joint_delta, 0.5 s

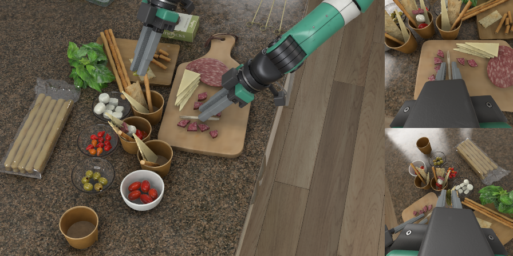R joints -28 -10 96 -10 -49 34, 335 -57 1053, 60 17 -78, 3 -98 -20, 14. L joints -14 -14 70 45 -28 -66, 246 57 947, 46 -45 -77, -70 -72 0, 14. Torso joints 598. Base. Camera 847 723 1945, -42 -49 -76, -77 64 1

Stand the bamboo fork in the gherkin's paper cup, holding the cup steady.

R500500500500500499498 L498514463528516468500 B500500500
